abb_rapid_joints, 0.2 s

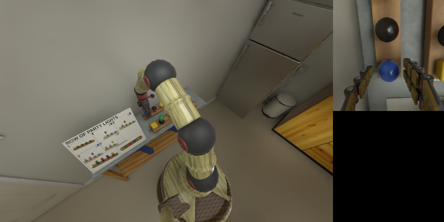R joints -6 26 34 83 0 37 -94, 628 63 65, 0 0 -100, -99 -17 0, 64. Torso joints 263. Camera 44 161 922, 50 -25 -83, -44 -90 0
MoveAbsJ [-5.9,25.7,34.4,82.8,-0.2,36.7,-93.7], vmax, fine, tool0;
g_MoveTo 64.5;
Set_torso [262.7];

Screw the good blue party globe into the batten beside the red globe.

MoveAbsJ [-5.9,25.6,34.4,82.8,-0.3,36.8,-93.7], vmax, fine, tool0;
g_MoveTo 39.5;
